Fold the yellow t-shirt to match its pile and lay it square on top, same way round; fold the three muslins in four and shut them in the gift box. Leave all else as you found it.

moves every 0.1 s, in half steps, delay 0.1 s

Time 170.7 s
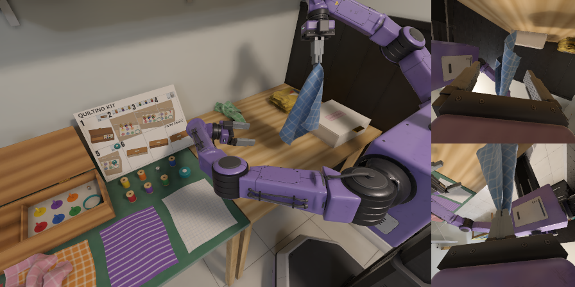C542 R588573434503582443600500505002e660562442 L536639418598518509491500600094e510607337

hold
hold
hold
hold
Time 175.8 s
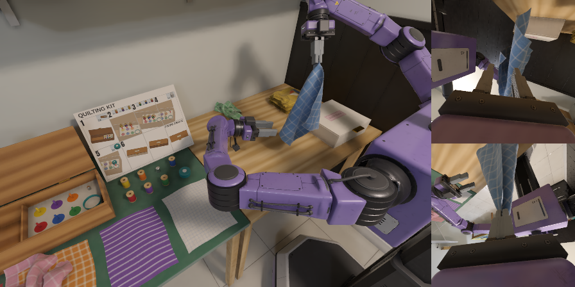C542 R588573434503582443600500505002e660562442 L558629415599512512488500599039e507604326

L561500502e502512498
L561500504e503512506
L563500507e503506510
L565498507e501500514
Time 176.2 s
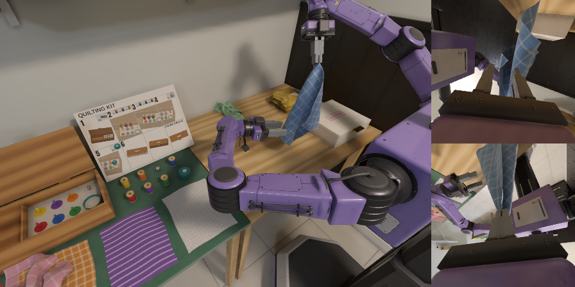C542 R588573434503582443600500505002e660562443 L567629415599510512488500599039e507606326

L565500509e501498514
L565500507e504504518
L563500509e504504518
L563500507
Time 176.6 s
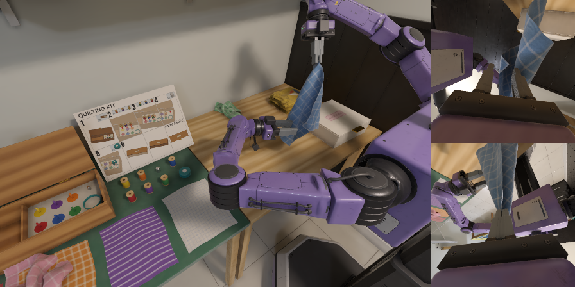C542 R588573434503582443600500505002e660562443 L577629416599510512488500599039e508606329

L563500507
L559498506
L543500505
hold
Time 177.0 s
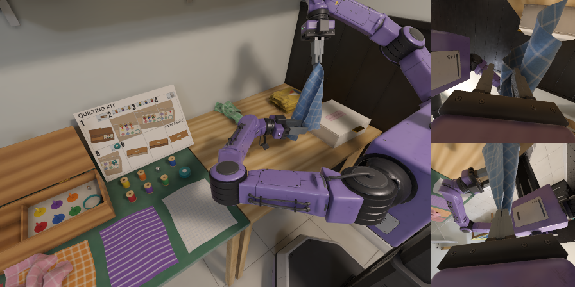C542 R588573434503582443600500505002e660562443 L587629417599510512488500599039e508606332

L508500501
hold
hold
hold
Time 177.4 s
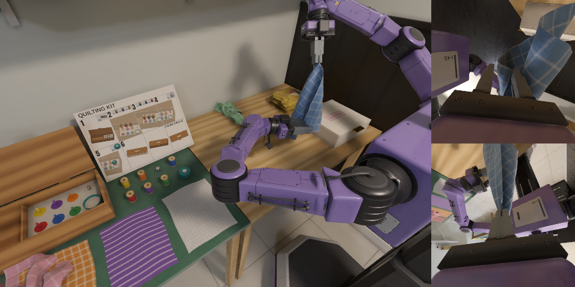C542 R588573434503582443600500505002e660562443 L590629418599510512488500599039e509607334

hold
hold
hold
hold
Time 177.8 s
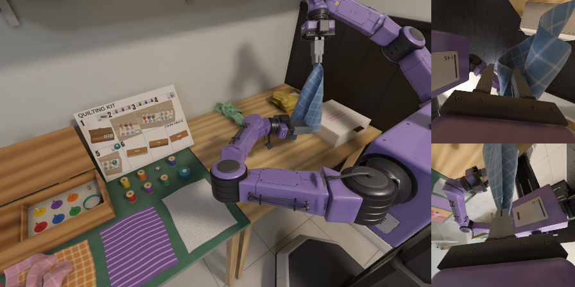C542 R588573434503582443600500505002e660562443 L590629418599510512488500599039e509607334

hold
hold
hold
hold
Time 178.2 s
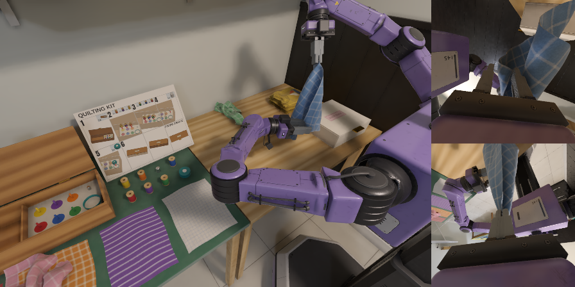C542 R588573434503582443600500505002e660562443 L590629418599510512488500599039e509607334

hold
L504500504500500500507
L509500509
L515500510
